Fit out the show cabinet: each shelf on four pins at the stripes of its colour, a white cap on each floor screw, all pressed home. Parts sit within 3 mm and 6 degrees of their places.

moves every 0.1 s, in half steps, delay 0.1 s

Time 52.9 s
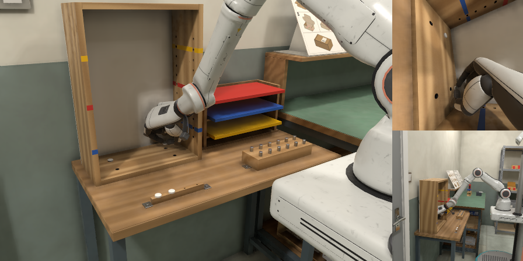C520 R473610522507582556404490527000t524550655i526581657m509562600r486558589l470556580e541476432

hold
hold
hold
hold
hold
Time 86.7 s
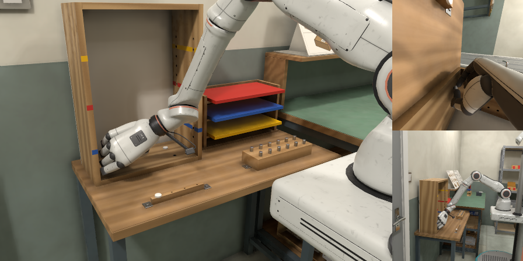C520 R436613480441563551440507421000t524550655i526582657m509562601r486558590l470556581e533483431

R503496499
R503494499
R502492501
R502490501
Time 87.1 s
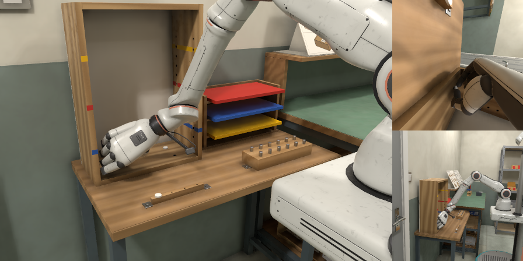C520 R436612480441563551440507421000t524551655i526582657m509562600r486558589l470557581e533483431

R504490502494500499500
R504490502486500496500
R503492503478498495500
R503492503475498493500
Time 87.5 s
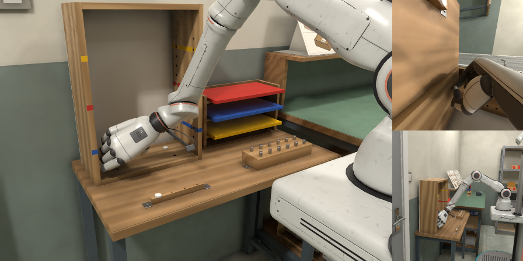C520 R436611480442566548440504420000t524551655i526582657m509562600r486558589l470557581e534483432

R505494504473500493500
R505492504471500492500
R505496504473500493500
R505496504477500492500
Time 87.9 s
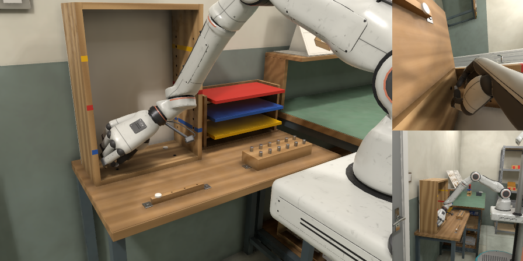C520 R436611480445577532440491420000t524551655i526582657m509562600r486558589l470557581e535486435

R506498502481500494500
R504496502486500496500
R502498501494500499500
R501498498497500501500
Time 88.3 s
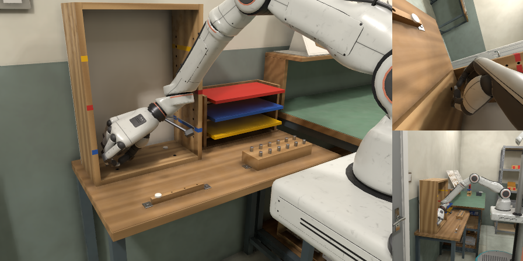C520 R437611480449584520440482422000t524551655i526582657m509562600r486558589l470557581e535490438

R503498499
hold
hold
hold
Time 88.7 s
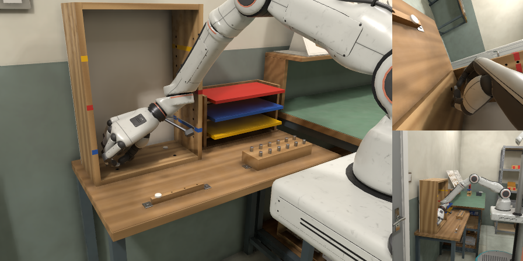C520 R437611480449584519440481422000t524551655i526582657m509562600r486558589l470557581e535491438

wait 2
R501502498
R501506498
R503508499
R503506499
R503504499
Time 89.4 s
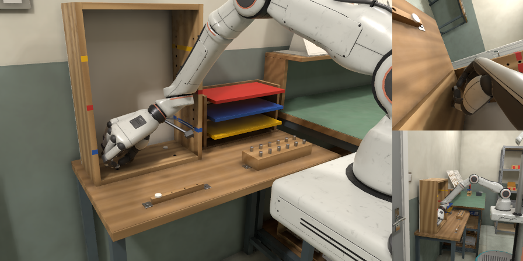C520 R437612480449584519440481422000t524551655i526582657m509562600r486558589l470557581e535492438

R502502501
R502502501
hold
hold
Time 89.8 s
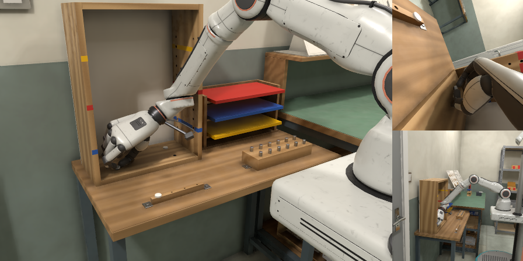C520 R437613480449584519440481422000t524551655i526582657m509562600r486558589l470557581e535493439

hold
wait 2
R503500499
hold
hold
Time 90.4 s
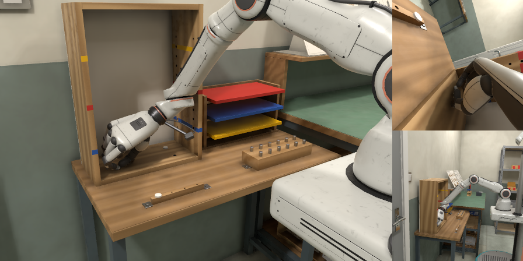C520 R437613480449584519440481422000t523551655i526582657m509562600r486558589l470557581e535493439

R503502499
hold
hold
hold
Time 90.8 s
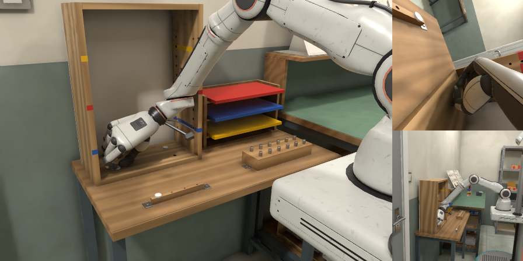C520 R437614480449584519440481422000t523551655i525582657m509562600r486558589l470557581e535493439

hold
hold
R503498499
Ri500498499
R501496498t500501500i500499500
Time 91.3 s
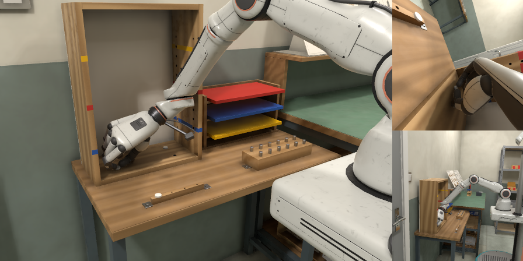C520 R437614480449584519440481422000t523551655i525582657m509562600r486558589l470557581e535493439

Rt500499500i500501500
Rt500498500i500502500
R502498501t500498500i500503500
R502498501t500494500i499507500m500500502r500500502l500500501
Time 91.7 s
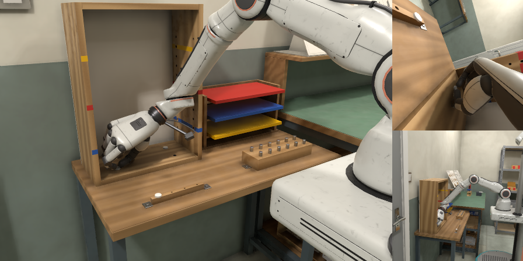C520 R437613480449584519440481422001t523550655i526583657m509562600r486558589l470557581e535493439

Rt501495500m500500503r500500503l500500502
Rt501495499i499504499m500500503
Rt502496500m500500503r500500503l500500502
Rr500499502l501499502
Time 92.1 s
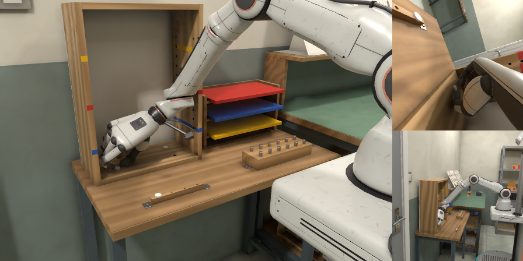C520 R437613480449584519440481422009t523545654i525589657m509562603r486558592l469556582e535493439

Ri500499500m500500502
R503494499i500499500
R503490499t501499501
R504486502501498498500
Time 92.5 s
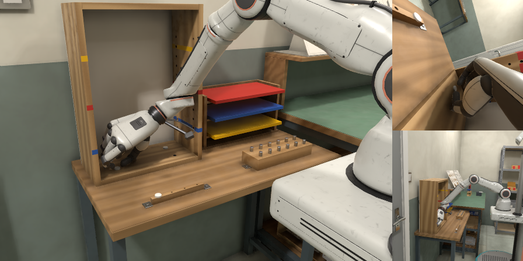C520 R437613480449584519440481422011t525543655i525589657m509562605r486557594l470556584e535493439

R507486505504498495500t500502500
R509488510507496494500
R510494513508494491500
R512496514507494490500
